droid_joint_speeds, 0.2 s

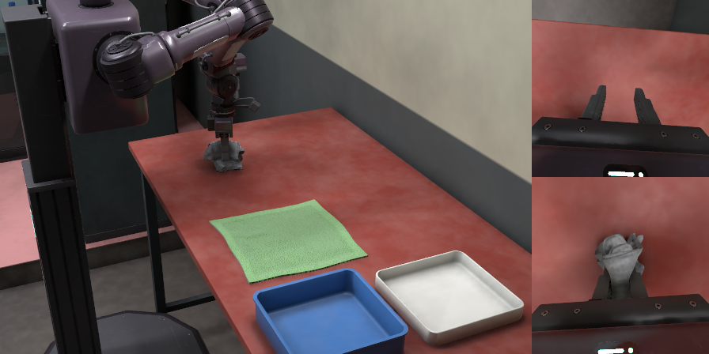R joints 106 -7 -123 99 -53 11 33, 370 66 844, 0 0 -100, -33 -94 0, 20. L joints 115 55 -122 110 -75 10 53, 452 269 936, 0 -1 -100, 100 0 0, 41. Torso joints 720. Base. Camera -182 -1650 1693, 32 83 -46, 93 -37 -2

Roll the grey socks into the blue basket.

[0.52, 0.62, 0.08, 0.50, -0.07, 0.27, -0.18, 0.90, -0.01, -0.01, 0.00, 0.00, 0.01, -0.01, 0.01, 0.63, 0.004, 0.000, 0.000, 0.00]
